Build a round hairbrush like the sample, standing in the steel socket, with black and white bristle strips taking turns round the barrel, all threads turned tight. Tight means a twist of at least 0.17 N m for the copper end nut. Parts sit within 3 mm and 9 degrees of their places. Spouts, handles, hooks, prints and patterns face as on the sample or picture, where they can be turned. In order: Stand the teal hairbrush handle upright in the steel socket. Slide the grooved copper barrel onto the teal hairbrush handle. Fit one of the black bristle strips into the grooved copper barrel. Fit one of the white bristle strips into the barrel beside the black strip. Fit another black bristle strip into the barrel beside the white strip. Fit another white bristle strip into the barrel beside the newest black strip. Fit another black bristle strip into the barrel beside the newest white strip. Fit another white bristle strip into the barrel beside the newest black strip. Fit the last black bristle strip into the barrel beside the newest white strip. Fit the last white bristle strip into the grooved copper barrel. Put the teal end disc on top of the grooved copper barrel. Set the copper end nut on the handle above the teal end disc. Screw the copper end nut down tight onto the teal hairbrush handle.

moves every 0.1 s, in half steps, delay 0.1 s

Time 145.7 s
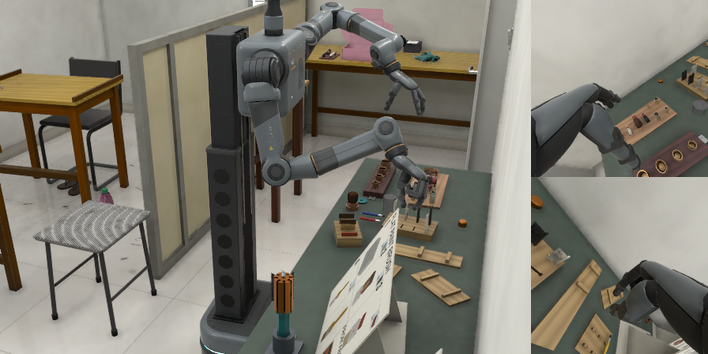C522 R607675628479590463587500450005t517531623i525562624m506544575r487541567e513661665 L625642752492599486411499546096t517513622i529394623m506393625r482393621e571574849

R568534571500494500500e543488496
R564536563502494499500e543488496
R558534557502496499500e540488493
R540526539e530490499
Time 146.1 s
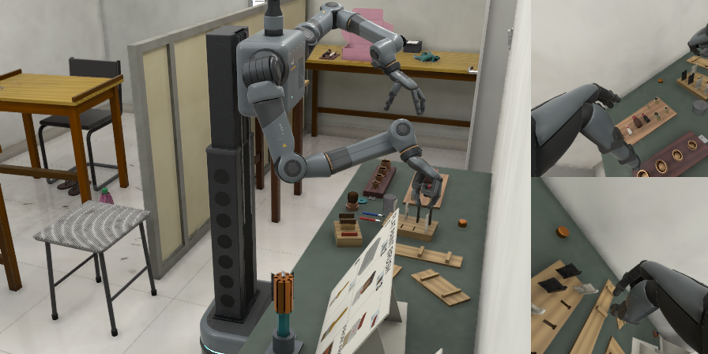C522 R621682643480590462588500453005t517531623i525562624m506544575r487541567e523659663 L625642752492599486411499546096t517513622i529394623m506393625r482393621e571574849

R524518524501498498500
R509508511
hold
hold
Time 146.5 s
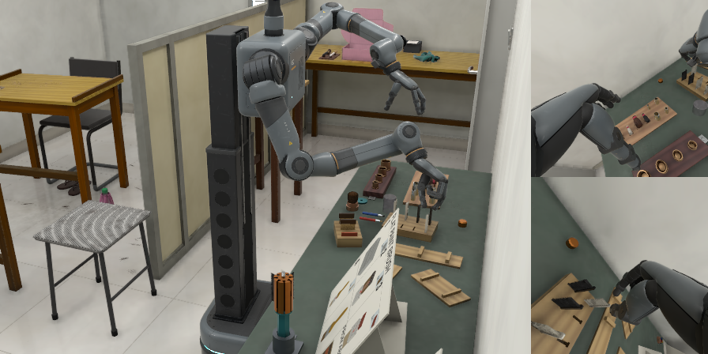C522 R624685646481591462589500454005t517531623i525562624m506544575r487541567e525658664 L625642752492599486411499546096t517513622i529394623m506393625r482393621e571574849

R500500500
hold
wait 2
R498508499
R498518499
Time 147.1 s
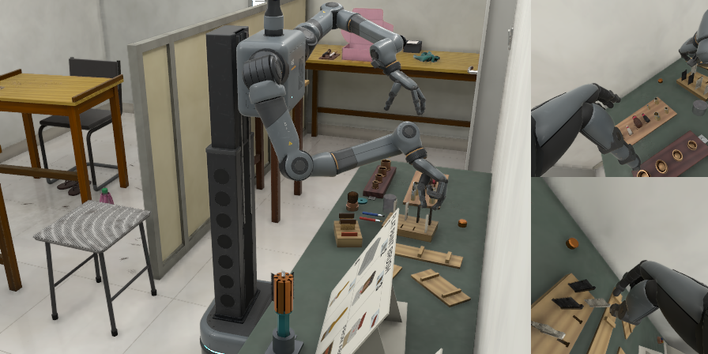C522 R624685646481591462589500454005t517531623i525562624m506544575r487541567e525658664 L625642752492599486411499546096t517513622i529394623m506393625r482393621e571574849

R500526500
R500530500
R498528499
R500520500
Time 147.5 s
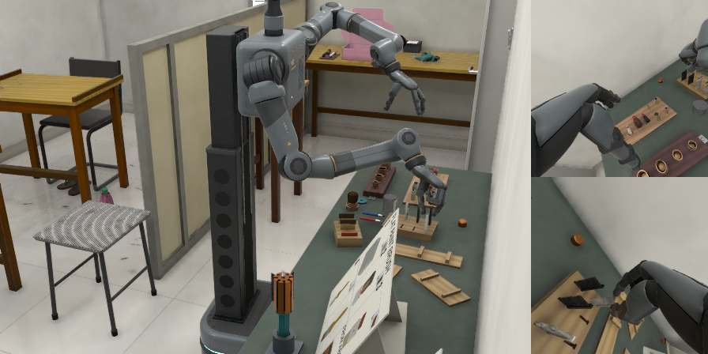C522 R624691646481591462589500454005t517531623i525562624m506544575r487541567e524658664 L625642752492599486411499546096t517513622i529394623m506393625r482393621e571574849

R501510498
hold
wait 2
Rt505502501i500495498
hold
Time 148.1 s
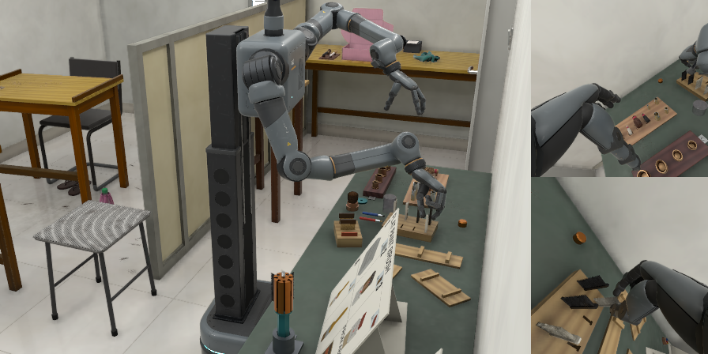C522 R624693646481591462589500454005t517531623i525562624m506544575r487541567e523659665 L625642752492599486411499546096t517513622i529394623m506393625r482393621e571574849

Ri499495498
Rt502504500i500495498
Rt501505500i499495498
Rt501506499i500495498
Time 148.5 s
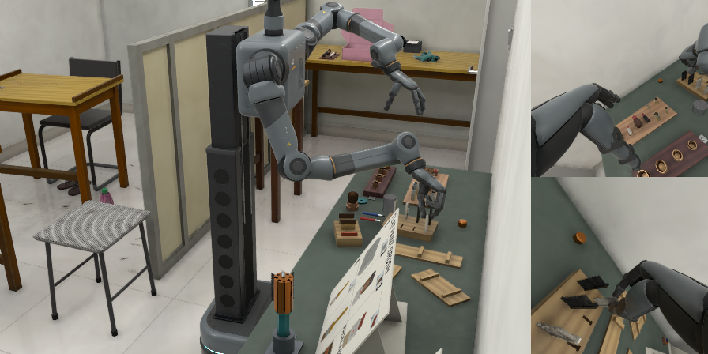C522 R624693646481591462589500454000t522534624i524555622m506544575r487541567e523659665 L625642752492599486411499546096t517513622i529394623m506393625r482393621e571574849

Ri500495498
Rt501507499
Rt502508498
hold
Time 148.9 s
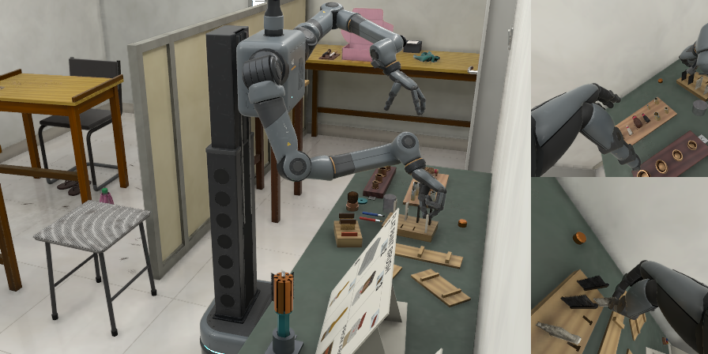C522 R624693646481591462589500454000t523537624i524553621m506544575r487541567e523659665 L625642752492599486411499546096t517513622i529394623m506393625r482393621e571574849

Rt502508498
Rt502509498
R500498500
R500488500
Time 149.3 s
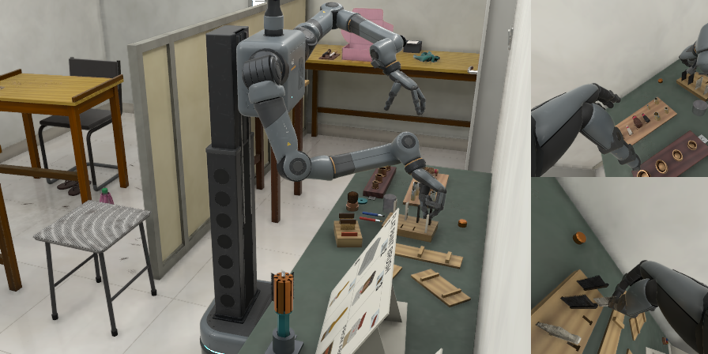C522 R624693646481591462589500454000t523539624i524554621m506544575r487541567e523659665 L625642752492599486411499546096t517513622i529394623m506393625r482393621e571574849

R500476500
R500460500
R499446502
R499432502
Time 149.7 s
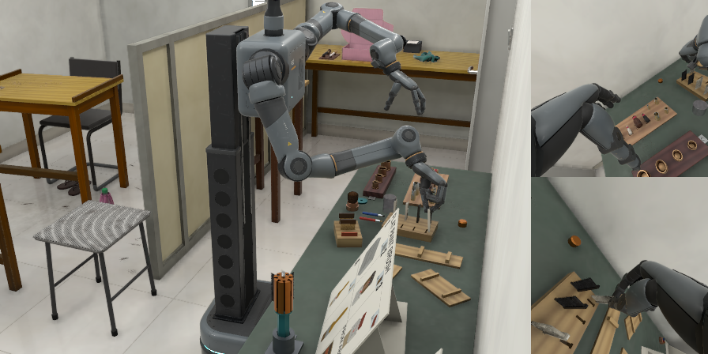C522 R624684646481591462589499454000t524539624i524554621m506544575r487541567e525658664 L625642752492599486411499546096t517513622i529394623m506393625r482393621e571574849

R500426500
R501440498
R500460500
R500482500
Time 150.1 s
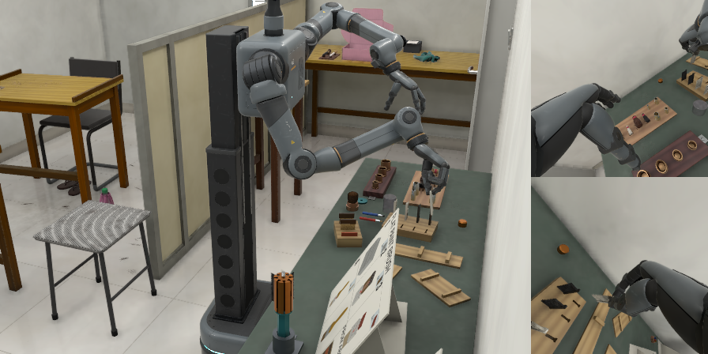C522 R624671646481591462589500454000t524539624i524554621m506544575r487541567e528657664 L625642752492599486411499546096t517513622i529394623m506393625r482393621e571574849

R500494500
hold
hold
R491498489501504502500
R482496476501506502500
